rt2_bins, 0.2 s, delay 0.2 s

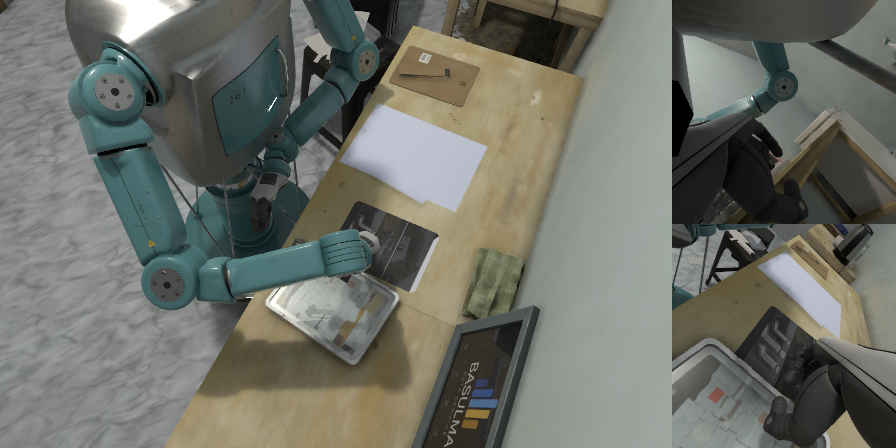R 490 -133 27, -1 -17 -98, 3 98 -17, 10, tips 17 29 106, 18 65 107, 6 43 74. L 262 -167 -4, 37 -70 -61, -28 54 -79, 21, tips 17 -22 107, 17 -72 107, 6 -43 75. Camera 683 -482 942, -27 40 -88, 83 56 -1

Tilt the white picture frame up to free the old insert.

0 128 128 122 128 128 128 229 128 128 128 128 128 128 128 128 128 128 128 128 128 128 128 199 128 128 128 128 128 128 128 128 128
